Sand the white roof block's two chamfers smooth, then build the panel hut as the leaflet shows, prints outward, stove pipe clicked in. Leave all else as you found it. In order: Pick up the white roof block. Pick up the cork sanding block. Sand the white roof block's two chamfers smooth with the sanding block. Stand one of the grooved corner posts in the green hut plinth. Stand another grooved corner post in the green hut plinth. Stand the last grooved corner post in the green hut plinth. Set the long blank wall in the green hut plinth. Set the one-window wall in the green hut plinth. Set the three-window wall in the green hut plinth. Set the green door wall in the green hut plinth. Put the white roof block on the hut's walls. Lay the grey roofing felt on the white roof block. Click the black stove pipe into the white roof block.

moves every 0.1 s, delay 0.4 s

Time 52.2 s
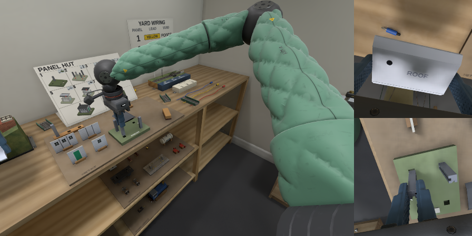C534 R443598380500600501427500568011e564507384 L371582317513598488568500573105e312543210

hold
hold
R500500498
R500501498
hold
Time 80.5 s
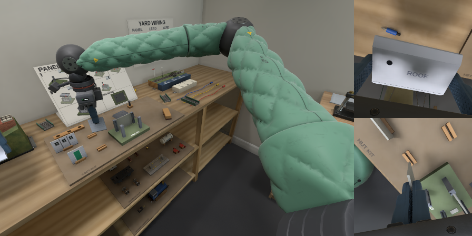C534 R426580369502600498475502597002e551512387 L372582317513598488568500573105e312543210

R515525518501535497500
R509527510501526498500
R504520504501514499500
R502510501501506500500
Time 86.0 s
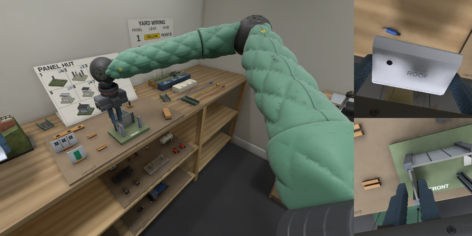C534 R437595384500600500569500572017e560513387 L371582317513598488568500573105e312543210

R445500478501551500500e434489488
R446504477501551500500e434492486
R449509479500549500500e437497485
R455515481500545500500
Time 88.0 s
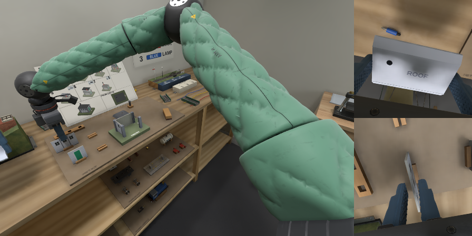C534 R389605366501600500573499432017e507505375 L372582317513598488568500573105e312543210

hold
hold
hold
hold
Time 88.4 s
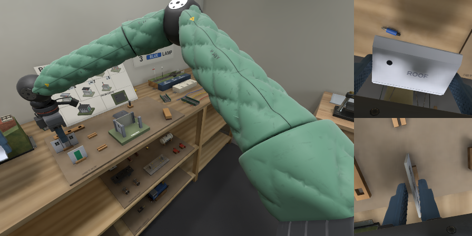C534 R388606366501600500573499432017e507505376 L372582317513598488568500573105e312543210

hold
R501495500
R501490500
R504481500
R508475502
R520471506
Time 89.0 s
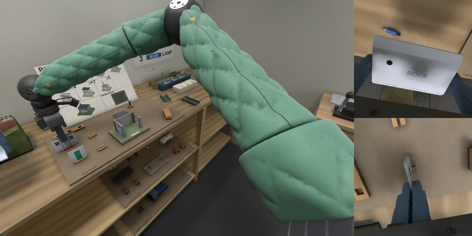C534 R389606366500600500573500432002e507505376 L372582317513598488568500573105e312543210

R533471511
R544471515499500501500
R550472518
R553476519e549493506
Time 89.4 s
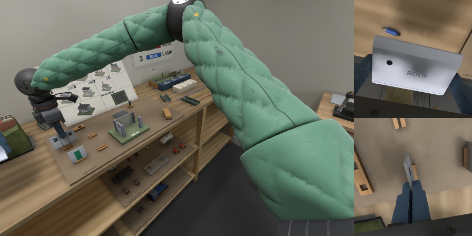C534 R391599366500600500574500432002e513500375 L372582317513598488568500573105e313543210

R555480519499500500500e550496505
R556488519e551502506
R559494521499500500500e553506506
R559497521
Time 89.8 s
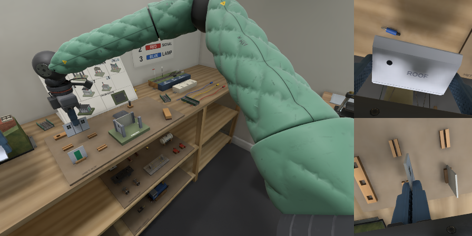C534 R409587373499600499573501432002e534495378 L372582317513598488568500573105e312543210

R558499520499499500500
R549501517
R535502512499500500500
R520503507500500500500
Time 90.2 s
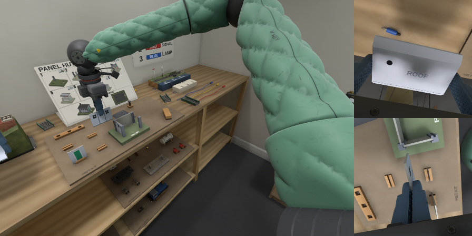C534 R431583381498600498574500432002e558495379 L372582317513598488568500573105e312543210

R509503503
hold
R501500499
hold
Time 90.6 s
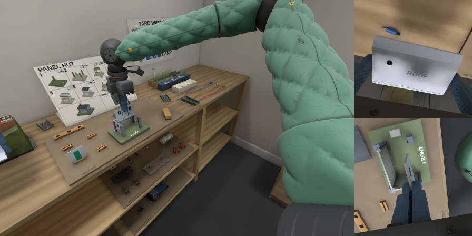C534 R449584388498600497574500433002e574498379 L371582317513598488568500573105e311543210

hold
R502500499500501501500
R502502499
R502502499
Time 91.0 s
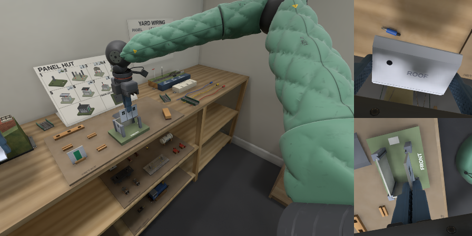C534 R450585388498600497574500433002e574499379 L371582317513598488568500573105e312543210

hold
hold
hold
hold
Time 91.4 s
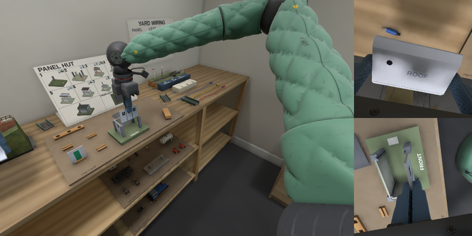C534 R450586388497600497573500432002e575499379 L371582317513598488568500573105e312543210

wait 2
R501499499499500501500
hold
R502501500
R502502500
R501503500
R501502500501500499500
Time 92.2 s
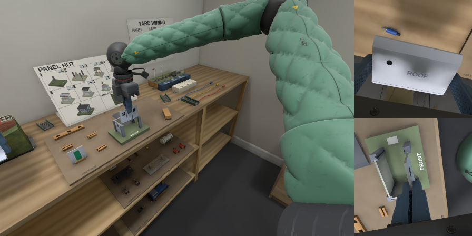C534 R450586388496600497573500432002e575500380 L371582317513598488568500573105e312543210

R501502500
R501502499501500499500e491499501
hold
hold
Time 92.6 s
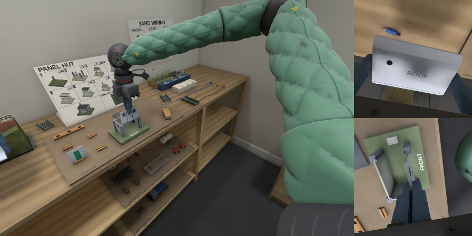C534 R450588388497600497573500432002e575500380 L371582317513598488568500573105e312543210

R502498500
hold
hold
hold
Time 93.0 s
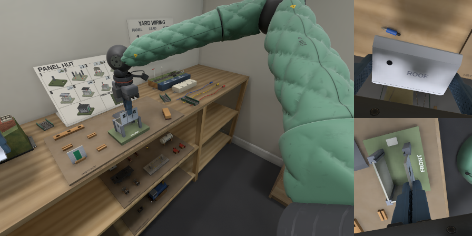C534 R450588388498600498573500432002e574499379 L371582317513598488568500573105e312543210

R501502499501500499500
R500507499
R500515498501500499500
R501522499501500499500
R502525499
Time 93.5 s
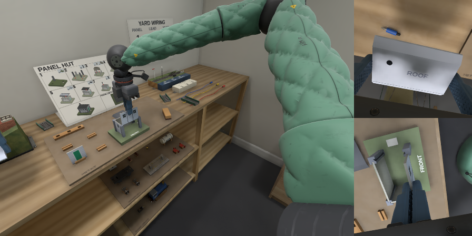C534 R450588388498600498573500432002e573499379 L371582317513598488568500573105e312543210

R501523500
R501515500
R501508499
hold
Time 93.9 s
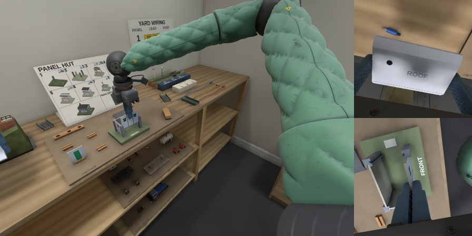C534 R450596388500600499573500432002e571502381 L371582317513598488568500573105e312543210

hold
hold
hold
hold
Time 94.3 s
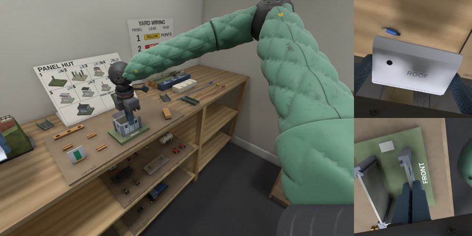C534 R450602388500600500573500432002e570503382 L371582317513598488568500573105e312543209

R501499500500500501512
hold
hold
hold
hold
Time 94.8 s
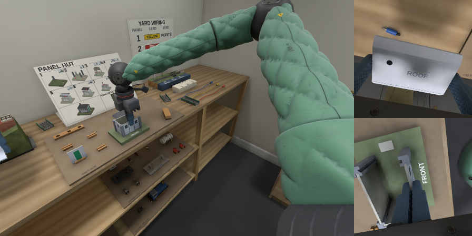C534 R450602388500600500573500432002e570504382 L371582317513598488568500573105e312543210

hold
R502495499
R501490499
R500481498500500500503
R496475495e492490497
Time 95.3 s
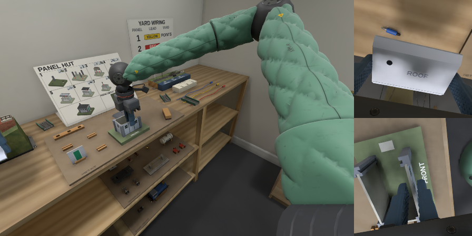C534 R450602388499600500573500432014e570504382 L371582317513598488568500573105e312543210

R486475486
R476480476
R465489467
R459496461
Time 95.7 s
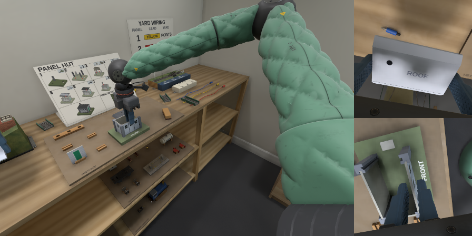C534 R450597387499600499573500432017e570501381 L371582317513598488568500573105e312543209

R456500458e443494498
R456500457500500500500
R457501458
R460506459500500500500
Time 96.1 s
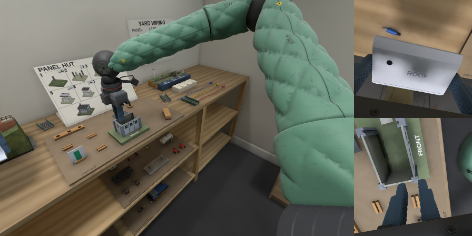C534 R438591377500600500573500432017e556496380 L371582317513598488568500573105e312543210

R467514467
R474521474
R485520485
R494512492
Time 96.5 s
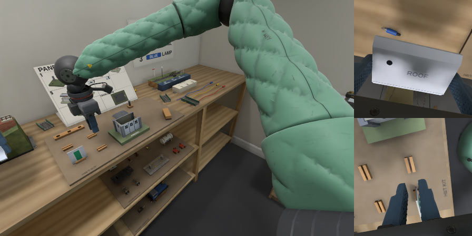C534 R420592360500600500573500432017e535493377 L372582317513598488568500573105e312543210

R499504497
hold
hold
hold
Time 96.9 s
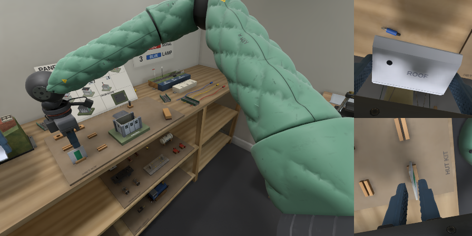C534 R410600350501600500573499432017e524495376 L372583317513598488568500573105e312543210

R501502500
R501505500
R501508499
R501510499
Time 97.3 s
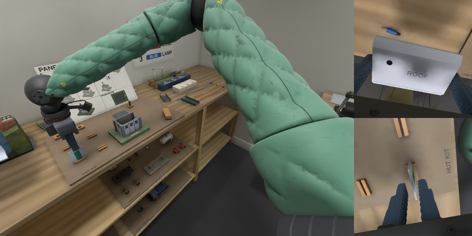C534 R409601350500600500573500432017e523496377 L372582317513598488568500573105e312543210

R501509499
R501505499
R501502500
hold
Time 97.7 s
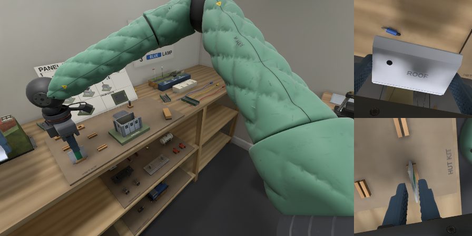C534 R409604350500600500573500432017e522498377 L372582317513598488568500573105e312543210

hold
R501498499501500500483
hold
hold
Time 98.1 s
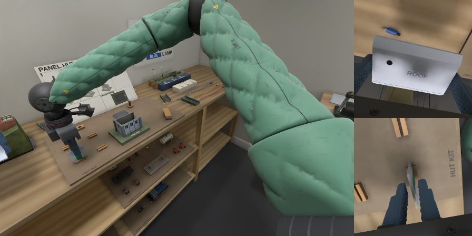C534 R409606350500600500573500432017e521499377 L372582317513598488568500573105e312543210

hold
R502499500
hold
hold
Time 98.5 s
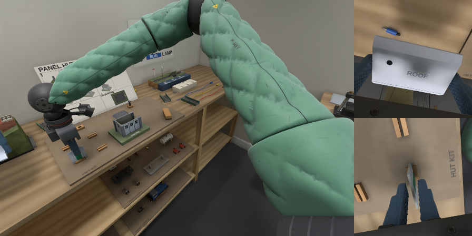C534 R409606350500600501573500432002e521498377 L372582317513598488568500573105e312543210

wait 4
R501500500
hold
hold
R501496500
R502492500
R502483500500499500500e501497499
R504475502500496500500e504494498
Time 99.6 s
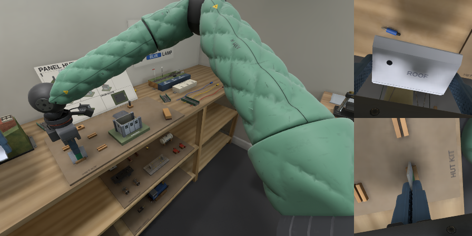C534 R409606350500600500573500432002e521498377 L372582317513598488568500573105e312543210

R508468507499490500500
R513465514499482500500
R520464523499474500500
R526468529499469499500
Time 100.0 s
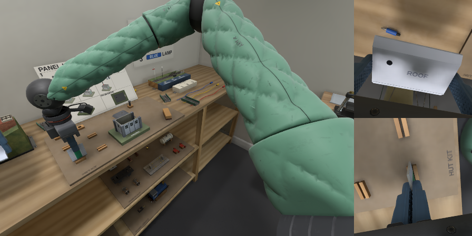C534 R410600350501600501575500434002e523495376 L372582317513598488568500573105e312543210

R531477536499466499500
R534486540499464499500
R536494542499465499500e535522512
R537497543499465499500e535522510
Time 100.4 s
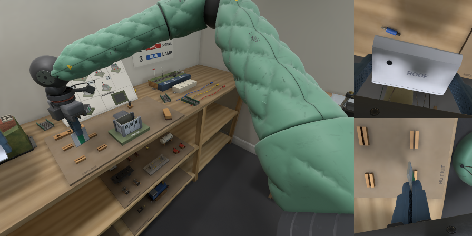C534 R417587359501600499593499463002e537495379 L372582317513598488568500573105e312543210

R539499544498464500500e535524509
R539499544498464500500e534524508
R538499544498465500500e531523507
R535499541499467500500e525521505
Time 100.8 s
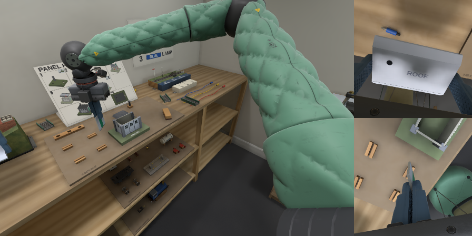C534 R431583376503600498599498513002e554503383 L372582317513598488568500573105e312543210

R529501534499472500500e519519504
R521503523499480500500e511514503
R512503513499489500500e503510503
R505502505500495500500
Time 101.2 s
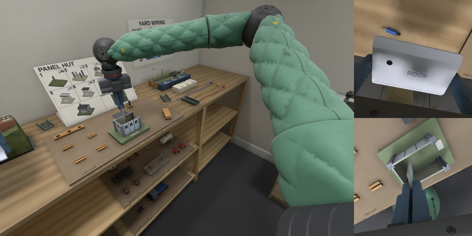C534 R446583394504600497581499559002e569511385 L371582317513598488568500573105e312543210

R502501501
hold
hold
hold
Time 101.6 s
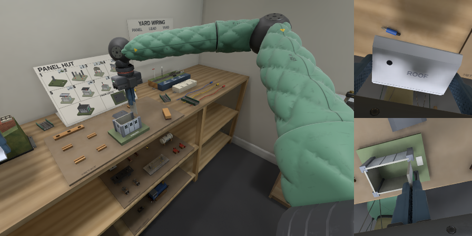C534 R451585401504600496568500574002e574514385 L371582317513598488568500573105e312543209

R502500498
R502502498500501500500
hold
hold
hold
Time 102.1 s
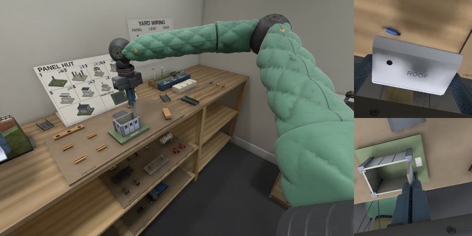C534 R452585401504600496567500574002e574514385 L371582317513598488568500573105e312543209

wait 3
R502499499
R502500499
R502501500
R501502500
R501503500500500501500
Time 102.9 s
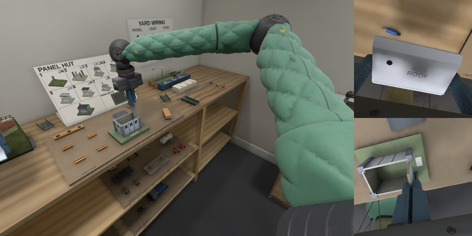C534 R452586401505600496568500573002e574515386 L371582317513598488568500573105e312543209

R501503500
R501502500501500502500
R501501499
R502500499501500501500
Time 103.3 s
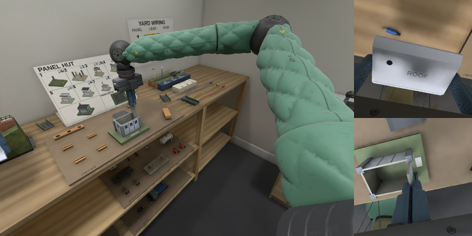C534 R452587401504600496568500573002e574515386 L371582317513598488568500573105e312543209

hold
R501499499
hold
hold
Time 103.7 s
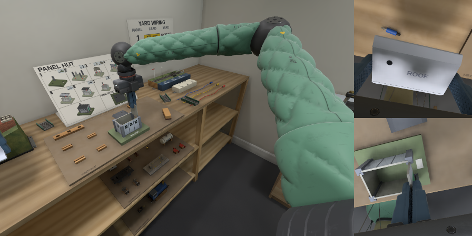C534 R452588401502600497568500573002e575516386 L371582317513598488568500573105e312543209

hold
R502501500501500501500
R502504499502500502500
R503509498502500502500
R502514498501500502500
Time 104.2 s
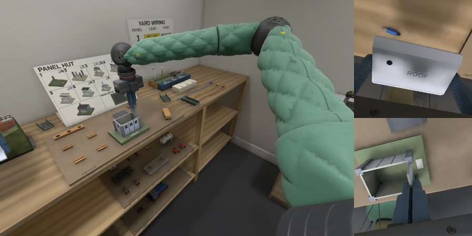C534 R452589401502600497568500573002e575516386 L371582317513598488568500573105e312543209

R502519500501500502500
R502521500
R501520500
R501515499e492506503
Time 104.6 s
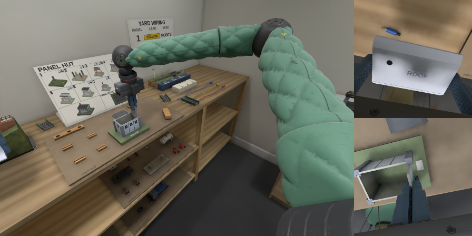C534 R452593400500600500568500573002e577518386 L371582317513598488568500573105e312543210

R501509499e493503502
R501503499e494503502
Re494506503
hold
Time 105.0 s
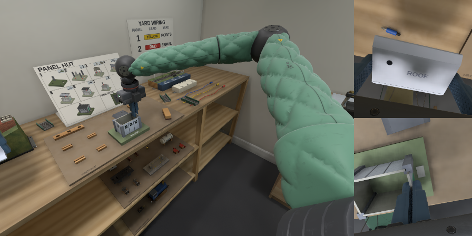C534 R452601400499600500568500573002e577521387 L371582317513598488568500573105e312543209

hold
hold
R501500500500500500512
hold
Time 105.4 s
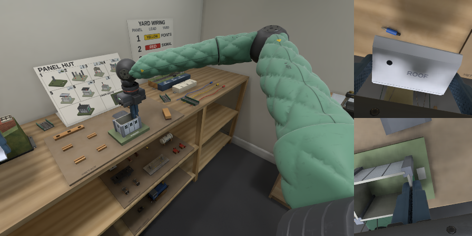C534 R452602401499600500568500573002e576522387 L371583317513598488568500573105e312543209

hold
hold
hold
R502498499
hold
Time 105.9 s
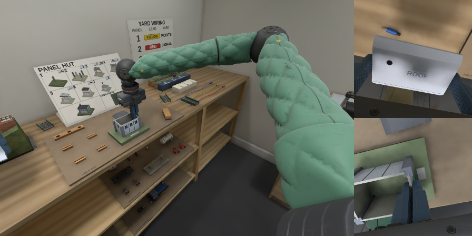C534 R452603401499600500568500573014e576522387 L371583317513598488568500573105e312543210

hold
hold
R501495500500500500530 L507498505
R501490500500500500540 L514498512
R502482501500500500540 L524498523
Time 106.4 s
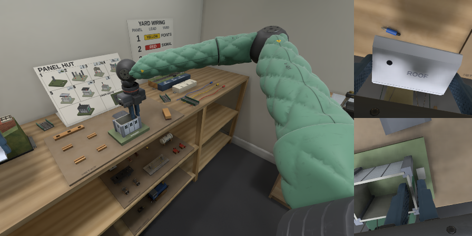C534 R452603401499600500568500573014e577522387 L371582317513598488568500573105e312543209

R505475504500499500540 L533499533e508496550
R511467512500499500540 L539499539e511495557
R517463519500499500500 L542498541e515495561
R523467527500498500500 L542498541e517498560
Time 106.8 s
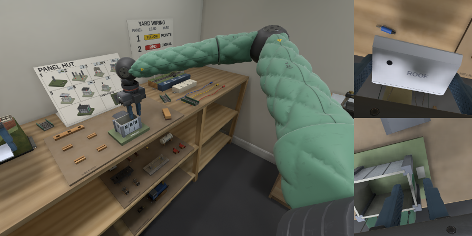C534 R452599401500600500568500573051e577521387 L376582322513598488568500573105e313543217

R528475534 L542498541e519498558
R533486541500498500500 L542498541e522497557
R535495543 L541499541e524499555
R535498543501498500500 L541499541e527500555
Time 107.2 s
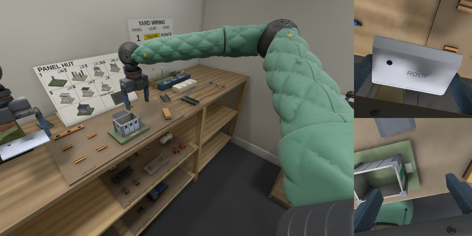C534 R458585408500600500566500575091e583517384 L393582339513598488568500573105e318539240

R531498539501498499500 L541499541e529500553
R523497529 L541499540e532501553
R515498518 L541501540e533503550
R506498507 L539506539e535507549
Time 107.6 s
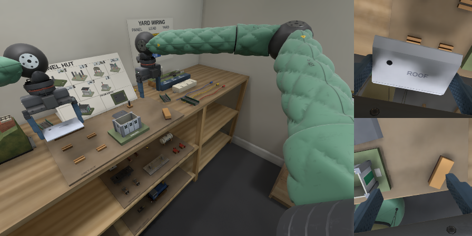C535 R472582426499600500564501577091e592519382 L410582356513598488568501573105e327537262

R501498501 L538512538e536508546
L537518537
L534521534
L527521527
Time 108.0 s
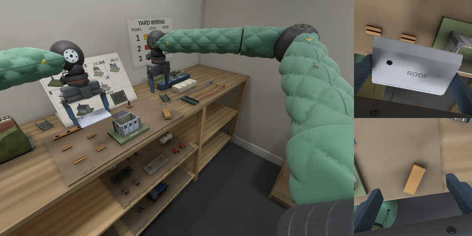C535 R479582435500600500563500577091e594521381 L427584373513598488568501573105e340537282

L520518519
L510511510
L504506504
hold
